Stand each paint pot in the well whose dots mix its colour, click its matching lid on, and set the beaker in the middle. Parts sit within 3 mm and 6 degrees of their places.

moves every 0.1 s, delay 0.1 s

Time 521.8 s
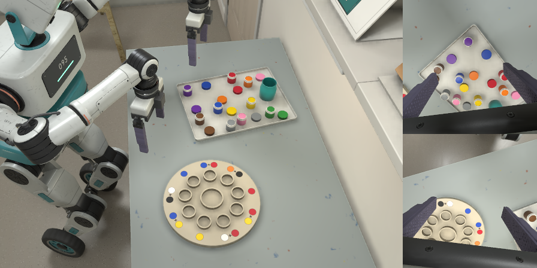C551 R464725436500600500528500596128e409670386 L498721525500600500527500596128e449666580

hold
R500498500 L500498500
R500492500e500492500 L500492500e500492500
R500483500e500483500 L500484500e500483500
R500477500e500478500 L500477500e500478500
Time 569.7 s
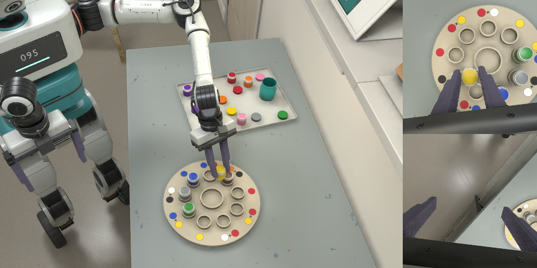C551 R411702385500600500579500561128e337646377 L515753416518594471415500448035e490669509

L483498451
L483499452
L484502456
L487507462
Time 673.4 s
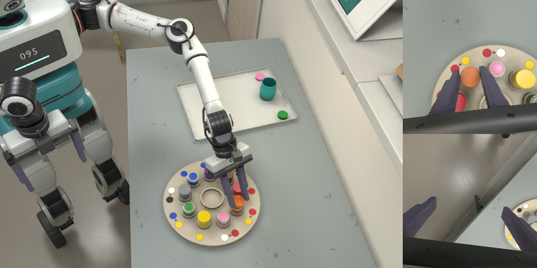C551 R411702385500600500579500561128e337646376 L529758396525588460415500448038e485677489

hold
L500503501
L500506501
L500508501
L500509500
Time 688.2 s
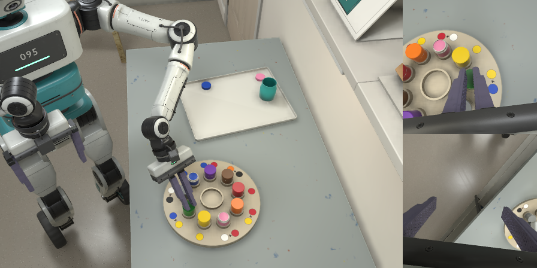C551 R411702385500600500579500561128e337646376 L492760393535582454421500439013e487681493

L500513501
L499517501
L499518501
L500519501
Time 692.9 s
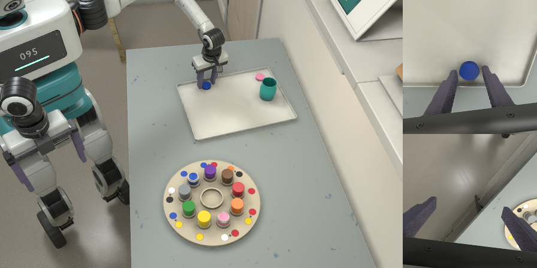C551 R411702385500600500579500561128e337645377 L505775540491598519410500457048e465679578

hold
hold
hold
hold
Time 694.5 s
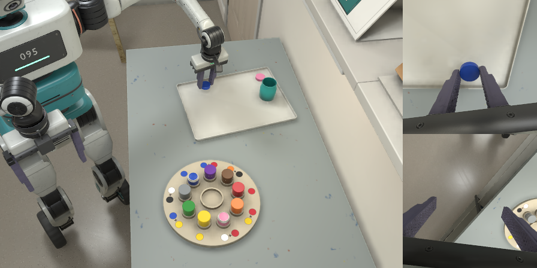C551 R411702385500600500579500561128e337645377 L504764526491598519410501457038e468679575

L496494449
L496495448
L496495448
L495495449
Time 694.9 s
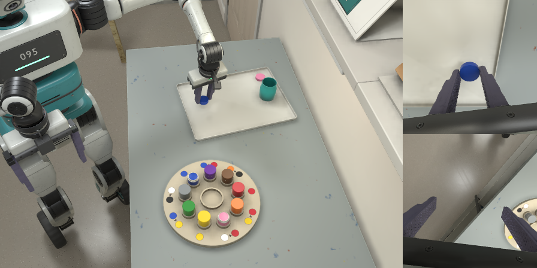C551 R411702385500600500579500561128e337645377 L502761504491598519410500457038e480677561

Re501500500 L495494449e519492458
L496494448
L496494448
L496495449
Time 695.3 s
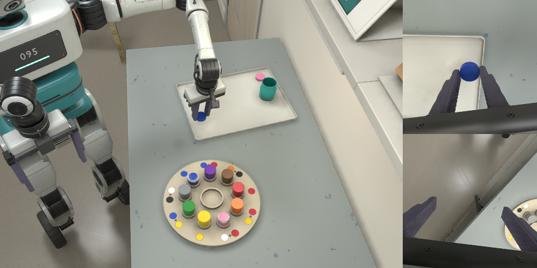C551 R411702385500600500579500561128e337645377 L499759481491598519410500457038e489674541

L496495449
L496495449
L496494449
L496494449
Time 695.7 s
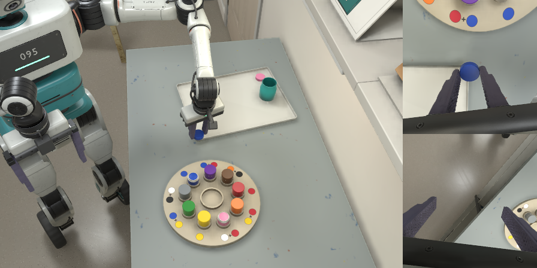C551 R411702385500600500579500561128e337645377 L497756455491598520410500457038e491673515

L496495449e494498449
L495495449e490498450
L496496453e487500455
L497499459
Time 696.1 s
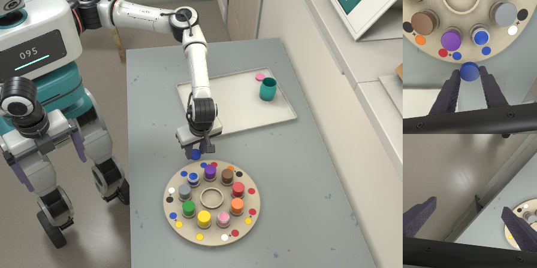C551 R411702385500600500579500561128e337645376 L495754436491598520410500457038e488673498

L498505469
L499511480
L500513490
L500510496
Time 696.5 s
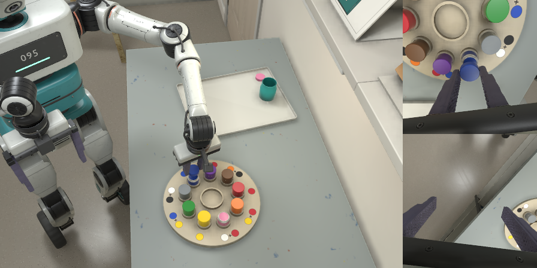C551 R411702385500600500579500561128e337646377 L494757424491598519410500457038e482676483

hold
hold
hold
hold
L500503500
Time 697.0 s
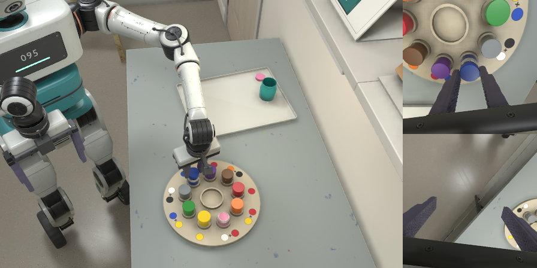C551 R411702385500600500579500561128e337646377 L493759423491598519410500457038e482677482

L500506500
L500509500
L500509501
L500508501
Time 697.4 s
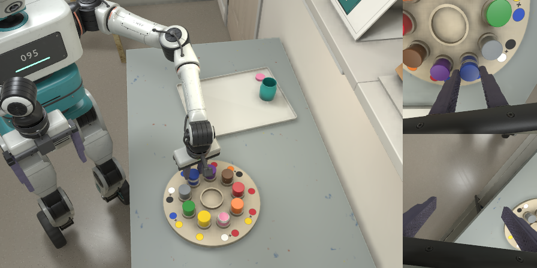C551 R411702385500600500579500561128e337646377 L494761423491598519410500457038e482678482

L500506500500500500510
L500503500500501500507
hold
hold
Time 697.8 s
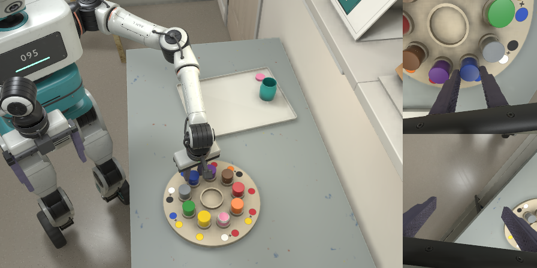C551 R411702385500600500579500561128e337646377 L494763424491598519410500457038e481679481

hold
hold
hold
hold
L499496501
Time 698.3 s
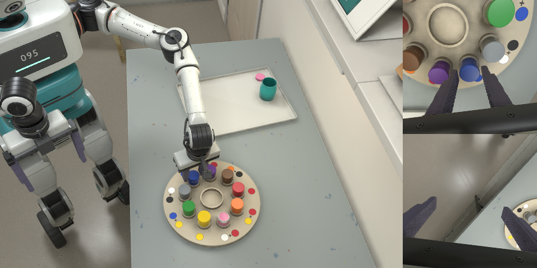C551 R411702385500600500579500561128e337646377 L493764424491598519410500457045e482680481

L498492503
L498491504
L499494503
L499497502
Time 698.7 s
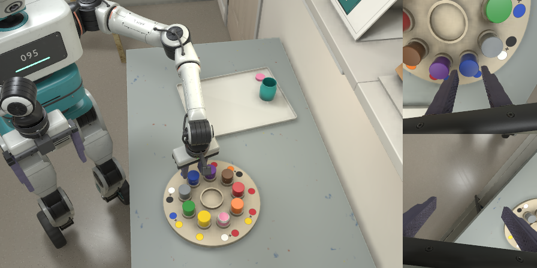C551 R411702385500600500579500561128e337646377 L493761425492598519409500457045e483678484

hold
hold
L500500500500500500468
hold
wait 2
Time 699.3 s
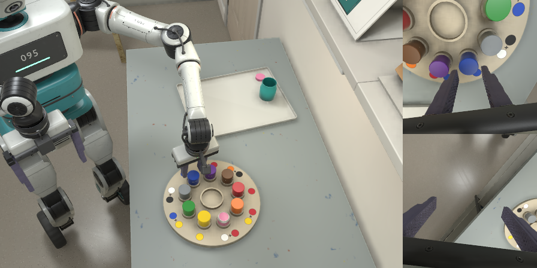C551 R411702385500600500579500561128e337646377 L493760425491598519410500457045e483677484

hold
hold
hold
L500502500
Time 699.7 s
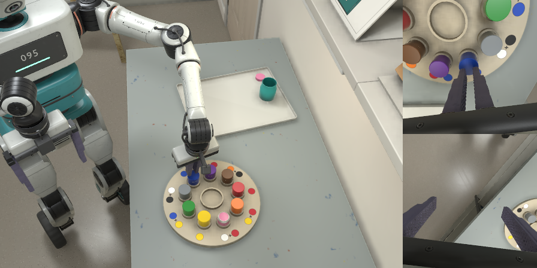C551 R411702385500600500579500561128e337646377 L493760425491598519410500457013e483677484

L500504500
L500506500
L500508500
L500511500
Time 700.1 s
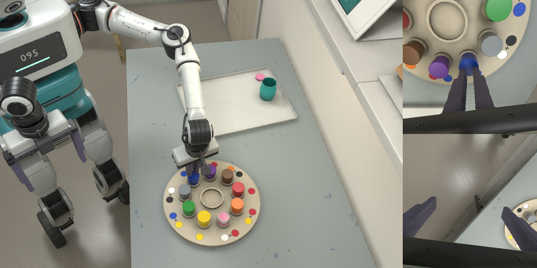C551 R410702385500600500579500561128e337646377 L493761425492598519410500457013e483678484

L500514501
L500515501
L500515501
L500516501
hold
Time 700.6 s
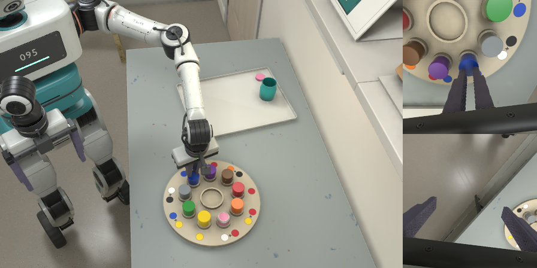C551 R410702386500600500579500561128e337646377 L493762425492598518410501457013e483678484

hold
L500509501
L500501502
L503490506500499500500
L507479513498498500535
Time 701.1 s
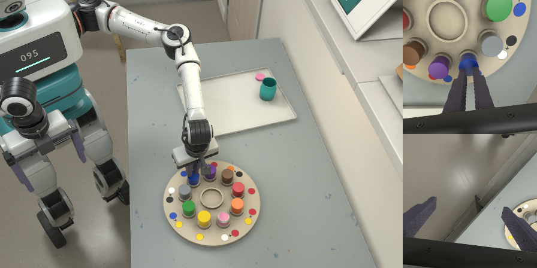C551 R411702385500600500579500561128e337646377 L493760426492598519410501457013e484677485

L513480525496498499500
L519490537495497497500
L524496544494496497500
L525497546494495497500
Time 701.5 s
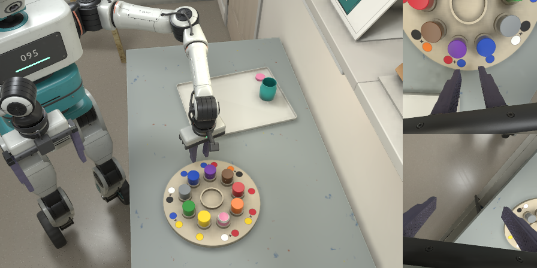C551 R411702385500600500579500561128e337646377 L501754441494599511412500453048e490673506

L525498547494495497500
L525499547494496496500
L525498547494496496500e495500554
L525498547494495496500e491500551
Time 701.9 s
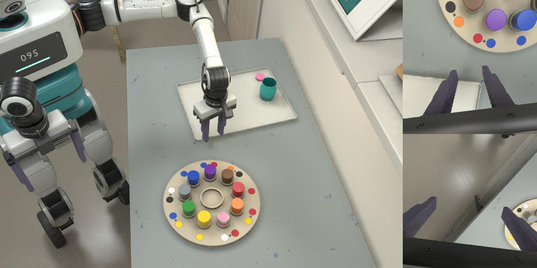C551 R411702385500600500579500561128e337646377 L513753461500600500415500447048e491673531

L525499547494495496500
L526499548495496496500
L526498548495496496500
L526498547495495495500
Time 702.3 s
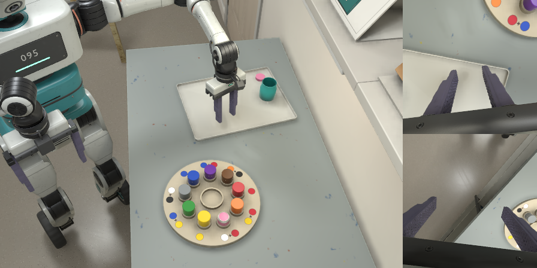C551 R411702385500600500579500561128e337646377 L525753482506599491419500441048e484676553

L525499547494495495500
L525499548494496495500
L526498548495496495500
L526498547495495495500
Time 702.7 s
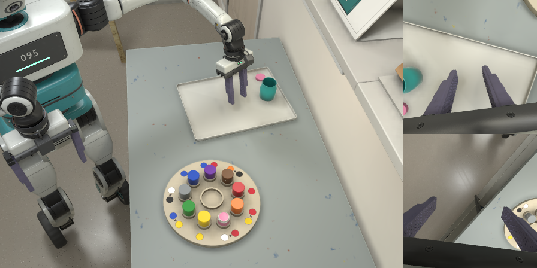C551 R411702385500600500579500561128e337646377 L535752500513598484423500436048e477678565

L526498547495495495500e480508520
L526499548495495495500
L526499547495495494500
L526499548495495494500
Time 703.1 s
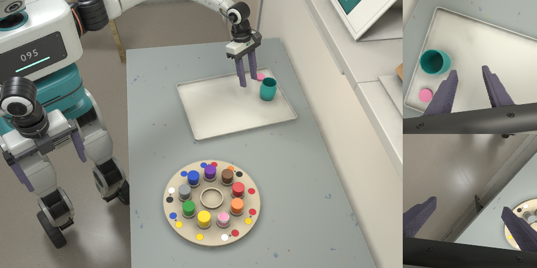C551 R411702385500600500579500561128e337646377 L548751524523594476428500430048e467682576

L526498548495495494500
L526499548495496494500e493507505
L524507544496496494500e497507502
L521517538496496495500e502505498
